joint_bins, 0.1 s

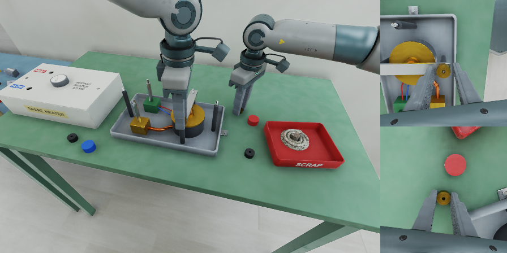R joints 96 45 -94 103 -86 89 -160, 603 -255 837, 0 0 -100, -61 79 0, 26. L joints 132 5 -121 107 129 -59 154, 490 -39 927, 0 0 -100, -97 24 0, 38. Torso joints 555. Camera 134 -13 1280, 68 -9 -73, -14 -99 0

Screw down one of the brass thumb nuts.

128 128 128 128 128 128 128 0 128 128 128 128 128 128 128 75 128
